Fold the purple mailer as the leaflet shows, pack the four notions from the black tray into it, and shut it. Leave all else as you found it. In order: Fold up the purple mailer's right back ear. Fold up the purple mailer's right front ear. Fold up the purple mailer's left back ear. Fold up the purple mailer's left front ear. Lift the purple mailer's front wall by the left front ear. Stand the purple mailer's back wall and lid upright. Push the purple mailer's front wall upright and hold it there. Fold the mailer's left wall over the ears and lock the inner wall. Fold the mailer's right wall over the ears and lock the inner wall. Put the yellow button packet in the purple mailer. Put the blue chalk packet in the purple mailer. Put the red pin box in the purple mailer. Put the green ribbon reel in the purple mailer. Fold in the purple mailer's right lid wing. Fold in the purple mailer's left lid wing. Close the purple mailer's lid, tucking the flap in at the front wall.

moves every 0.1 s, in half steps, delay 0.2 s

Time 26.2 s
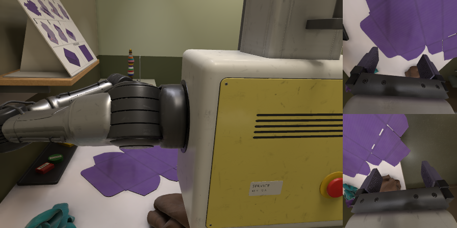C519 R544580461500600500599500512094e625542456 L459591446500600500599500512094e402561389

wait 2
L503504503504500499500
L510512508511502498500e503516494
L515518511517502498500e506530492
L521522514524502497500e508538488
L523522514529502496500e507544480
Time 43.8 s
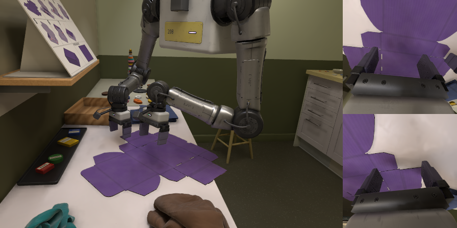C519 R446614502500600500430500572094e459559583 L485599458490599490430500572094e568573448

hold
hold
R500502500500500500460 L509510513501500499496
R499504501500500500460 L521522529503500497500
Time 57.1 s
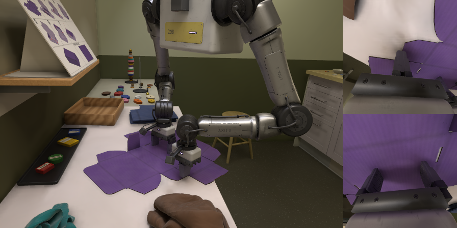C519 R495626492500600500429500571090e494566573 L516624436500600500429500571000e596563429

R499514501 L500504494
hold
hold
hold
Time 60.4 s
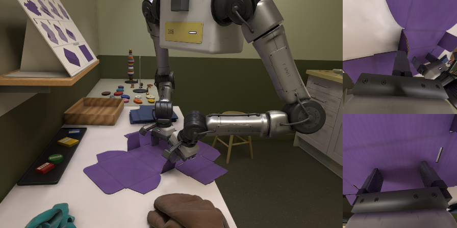C519 R495626492500600500429500571090e494566573 L504613449469589534440453565000e599561427

L457546545480500481500
L464550538474500475500
L472542528473500476500
L493508507
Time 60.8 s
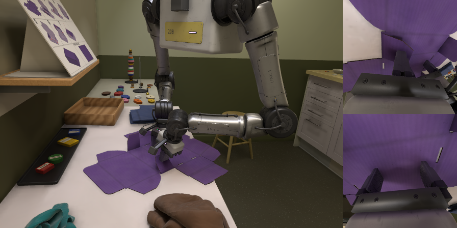C519 R495626492500600500429500571090e494566573 L494621459480595522436470570000e584569439

L515472484
L534440463
L542424459
L545436467499500499500
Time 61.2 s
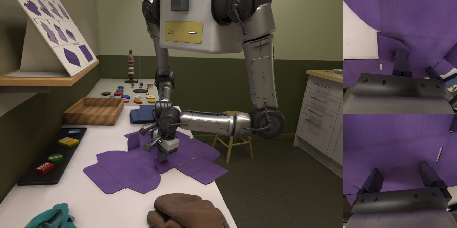C519 R495626492500600500429500571090e494566573 L496617457485598516434479572000e584569439

L555460480495500494500
L577488495491500490500
L600508503486500488500
L617520510485500487500
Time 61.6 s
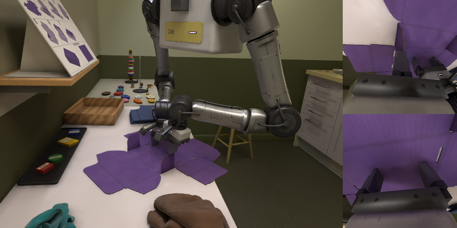C519 R495626492500600500429500571090e494566573 L508608452489599512433484573000e595565435

L621524517485500487500e585448498
L616534529489500488500
L607542540493500493500
L598550554
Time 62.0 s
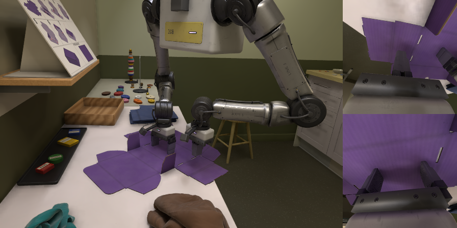C519 R495626492500600500429500571090e494566573 L531612455497600502433496574000e609557435

L588552558499500499500
L564540547
L541526530
L522514515e507492502
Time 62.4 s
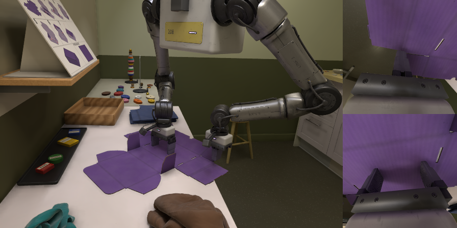C519 R495626492500600500429500571090e494566573 L551623467500600500432500574000e621547440

L511506506
hold
hold
hold
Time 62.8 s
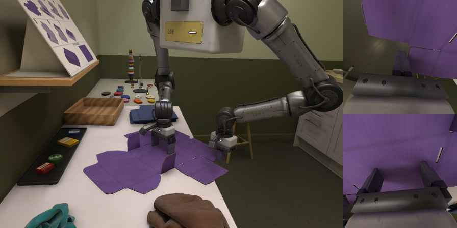C519 R495626492500600500429500571090e494566573 L555625470500600500432500574000e624544441

hold
L499508501
L497514503
L496510504
L496504504
L494502505
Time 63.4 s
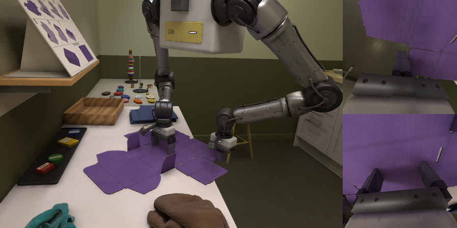C519 R495626492500600500429500571090e494566573 L555627470500600500432500574000e623545442

L493500507
L491500508
L490498509
L490494507504500504500
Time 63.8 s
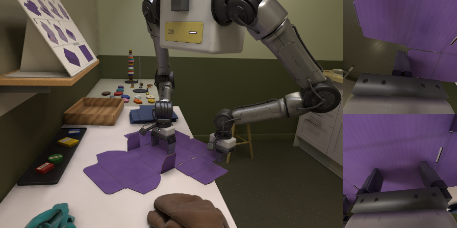C519 R495626492500600500429500571090e494566573 L554627471500600500433500574000e622546443

L490486507507498507500
L493480504511498512500
L495476507516498515500
L495474507520500517500
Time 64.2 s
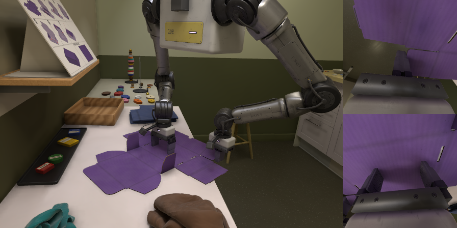C519 R495626492500600500429500570090e494566573 L553626471497600503433496574000e624544441

L495474510522500518500
L492472512520500519500
L491472517522500521500
L483472523523500519500
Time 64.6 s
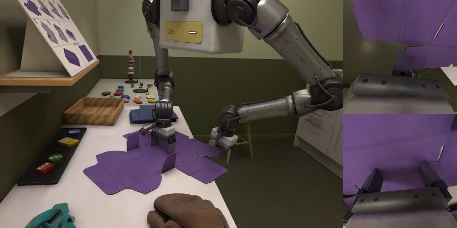C519 R495626492500600500429500570090e494566573 L552620472485597516434478572000e627540434

L476472530522500518500
L466474539519500515500
L457482550514500512500
L448498558e472540544
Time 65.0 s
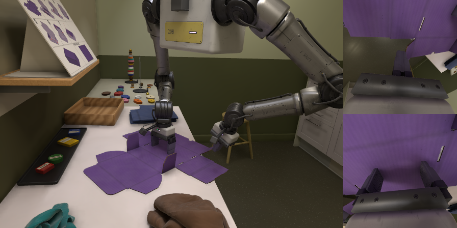C519 R495626492500600500429500570090e494566573 L548614477472591530439459567000e627538430

L449510554499500499500e465548559
L452530552489500488500e455554581
L458546546480500481500
L464550538473500476500
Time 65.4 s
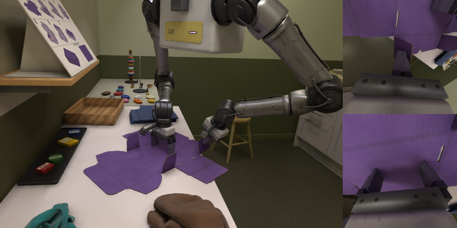C519 R495626492500600500429500570090e494566573 L538615488470590532439456566000e620548443

L472542528473500476500
L490512509484500485500
L509480489497500497500
L530446467503500503500
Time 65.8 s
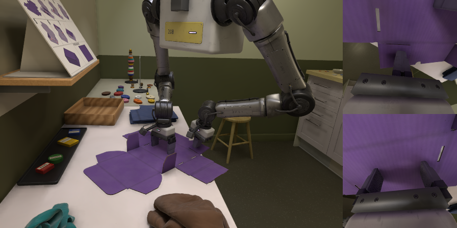C519 R495626492500600500429500570090e494566573 L531624496486598516434479572000e610555460

L542426459
L541432465497510500500
L536448478493526498500e525482459
L537470496486550497500e505498458
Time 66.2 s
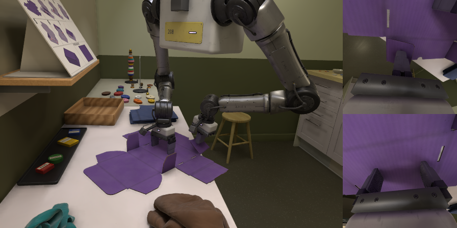C519 R495626493500600500429500570090e494566573 L537612490485598516435478573000e619548453

L539488510482574498500e492508459
L544498519477590499500e486514461
L547500519476598497500e482516465
L543504518478594496500e479516471
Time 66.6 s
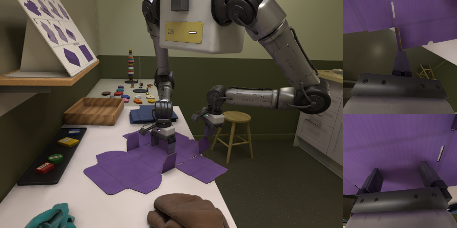C519 R495626493500600500429500570090e494566573 L545606490492599510472488595000e619549444

L531510513482586498500e477518475
L514526506486580499500e467524473
L500542500492576500500e459530470
L492546497494564500500e459528473
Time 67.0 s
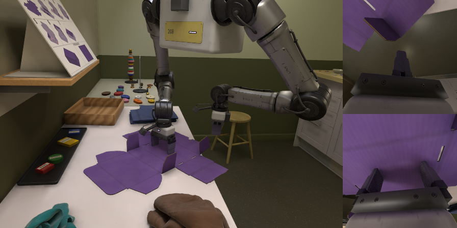C519 R495626493500600500429500570090e494566573 L553608494496600498538503592000e613553438

L490538495496546498500e466522480
L493522498499526499500
hold
hold
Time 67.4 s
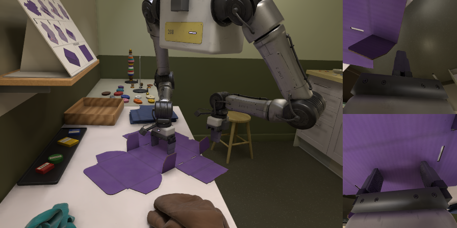C519 R495626493500600500429500570090e494566573 L551617493495600495573507568000e606558434

hold
L497496497
L495492494501498499500
L490488495
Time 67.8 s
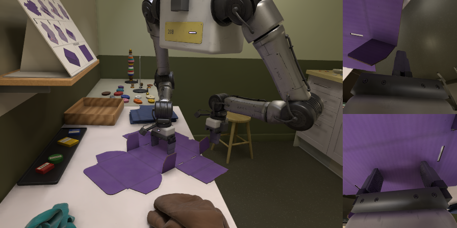C519 R495626493500600500429500570090e494566573 L551617493495600496574507567000e606558434

L489486494501498499500
L486486494503498497500
L486486491503498497500
L481482488503498497500
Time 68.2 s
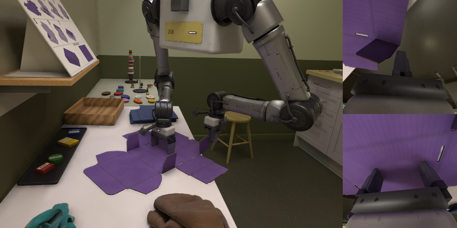C519 R495626493500600500429500570090e494566573 L548614492496600497573504568000e605559434

L477480481503498494500
L469478472505498493500
L462478461506498495500
L455484454506500495500
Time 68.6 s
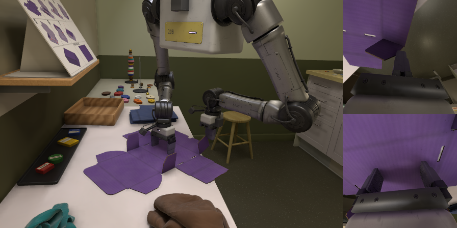C519 R495626493500600500429500570090e494566573 L544609489500600500572499569000e603560432

L453494451504500496500
L453504454502500496500
L458512457
L462516461501500499500
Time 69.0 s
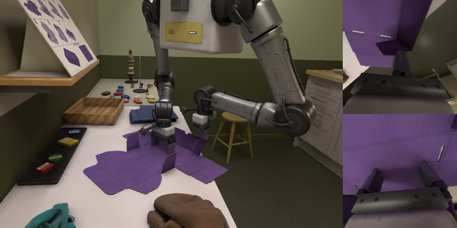C519 R495626492500600500429500570090e494566573 L534607480504600504572494569000e597562428

L469516466
L478514476
L489512485
L506502503
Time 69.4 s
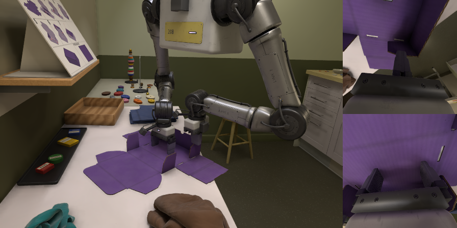C519 R495626492500600500429500570090e494566573 L528610473505600505572493569000e593563424

L522490518499500501500
L531480528497500503500
L529474525496500504500
L511468509494500505500
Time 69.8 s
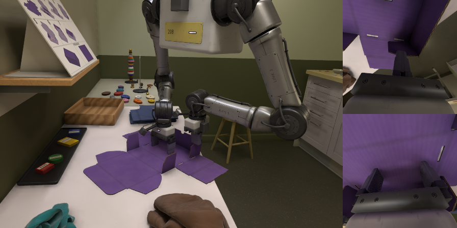C519 R495626492500600500429500570090e494566573 L531608476503600504572495569000e595563426

L489468488494500505500
L463482463
L440498441500500500500
L419506420502500496500
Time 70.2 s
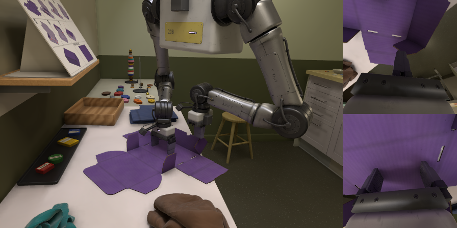C519 R495626492500600500429500570090e494566573 L529602474500600501572499569000e594563425

L405508408503500494500e427512450
L400508402504500496500e422508447
L403508402
L415510415503500497500
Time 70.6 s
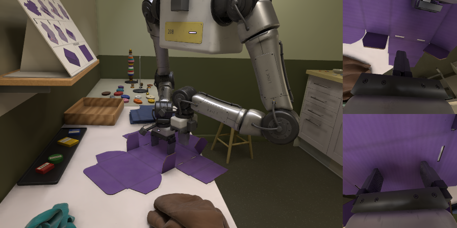C519 R495626492500600500429500570090e494566573 L509604455503600503572496569000e580565416

L430512432503500497500
L458528457
L481544479
L500552497
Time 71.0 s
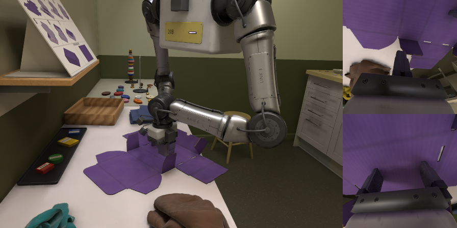C519 R495626492500600500429500570090e494566573 L494607441505600505572493569000e568565409

L507548505
L507530505
hold
hold
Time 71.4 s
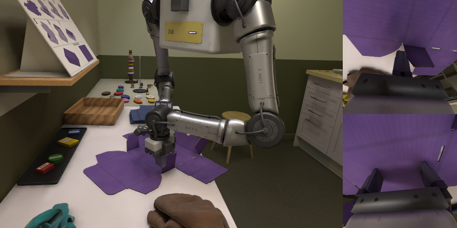C519 R495626492500600500429500570090e494566573 L494617441505600505572493569000e569566411

hold
L507498505
L512494510
L519484515497500503500
L523474519496500504500
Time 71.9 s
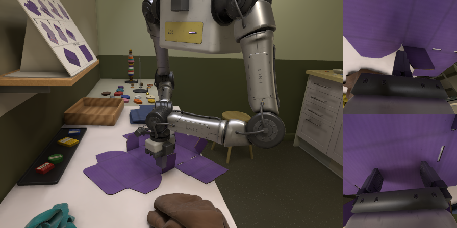C519 R495626492500600500429500570090e494566573 L495616442505600505572493569000e570566411

L533470530494500505500
L539468537493500507500
L546474545491500508500
L552482548491500511500
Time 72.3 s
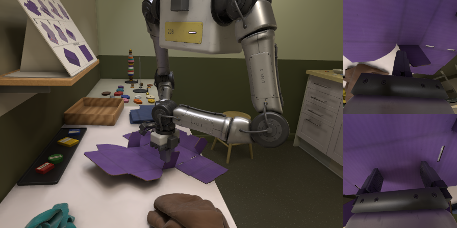C519 R495626492500600500429500570090e494566573 L499610446500600500572500570000e575565412

L553492549490500512500
L552502548488500514500
L546510545485500513500
L544516539487500512500
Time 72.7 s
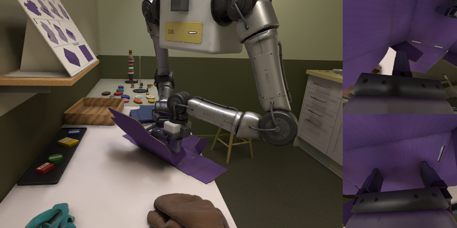C519 R495626492500600500429500570090e494566573 L509607455491599492571512569000e584564417

L534518531491502508500
L525518521496502504500
L514516512499500501500
L507516505
